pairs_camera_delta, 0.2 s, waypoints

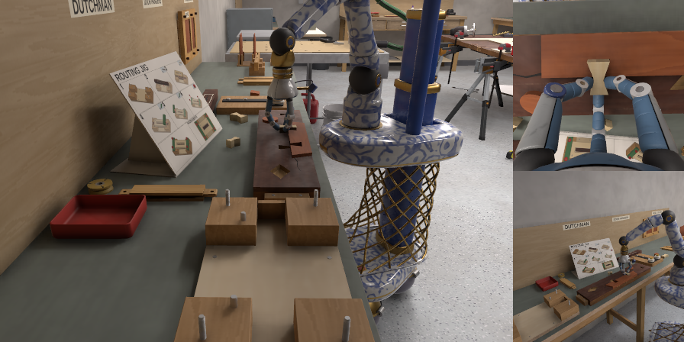R 82 -141 1284, 3 92 39, -54 35 -77, 17, tips 0 -16 147, 15 9 147, -14 8 146. Base. Camera 444, -1 -92 -40

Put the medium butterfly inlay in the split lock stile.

position x=+0 y=+3 z=+1 grip=-14 thumb thumb_x=+0 thumb_y=+2 thumb_z=-1 index index_x=-2 index_y=-2 index_z=-1 middle middle_x=+1 middle_y=-1 middle_z=-1 | base forward=+0 left=+0 turn_left=+0.0
